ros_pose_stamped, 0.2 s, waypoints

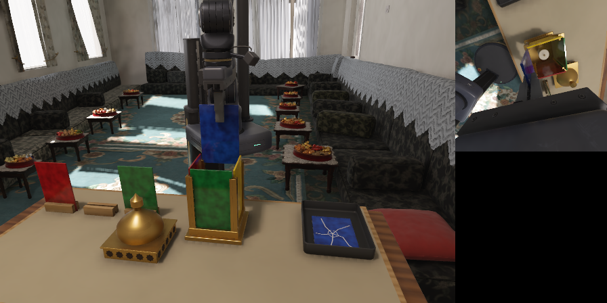R 501 -204 292, 0 0 -100, 81 -59 0, 3. Base. Camera 1194 -503 474, -86 39 -34, 42 91 -3
pose: {position: {x: 0.5006, y: -0.2040, z: 0.2916}, orientation: {x: -0.890, y: -0.455, z: 0.001, w: 0.001}}
gripper: {position: 0.0033}
base: {forward: 0.0000, left: 0.0000, turn_left: 0.000}

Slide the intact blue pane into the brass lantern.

pose: {position: {x: 0.5005, y: -0.2033, z: 0.2587}, orientation: {x: -0.890, y: -0.455, z: 0.001, w: 0.002}}
gripper: {position: 0.0000}
base: {forward: 0.0003, left: 0.0001, turn_left: 0.000}
